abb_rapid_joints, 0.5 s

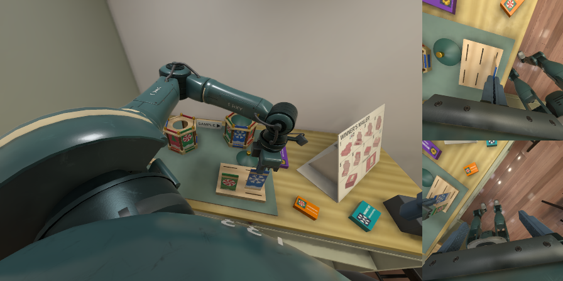R joints 119 41 -88 119 -60 97 -99, 330 -126 398, 0 0 -100, 0 -100 0, 110. L joints 89 45 -96 118 -94 84 -158, 391 154 192, 0 0 -100, -78 -63 0, 2. Torso joints 481. Base. Head 48 44. Camera 84 60 593, 48 54 -69, 74 -67 0
T_ROB_R: MoveAbsJ [119.1,40.6,-87.6,119.3,-60.1,97.2,-98.9], vmax, fine, tool0;
T_ROB_R: g_MoveTo 110.0;
T_ROB_L: MoveAbsJ [89.5,45.0,-96.4,117.6,-93.5,84.0,-158.1], vmax, fine, tool0;
T_ROB_L: g_MoveTo 1.6;
Set_torso [481.2];
Set_base [0.0,0.0,0.0];
Set_head [48.0,43.9];

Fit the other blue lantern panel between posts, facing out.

T_ROB_R: MoveAbsJ [119.6,40.5,-87.3,118.7,-59.5,97.8,-99.1], vmax, fine, tool0;
T_ROB_L: MoveAbsJ [99.7,64.9,-95.8,117.4,-85.0,90.6,-147.5], vmax, fine, tool0;
T_ROB_L: g_MoveTo 0.0;
Set_torso [476.2];
Set_base [0.0,-0.1,0.0];
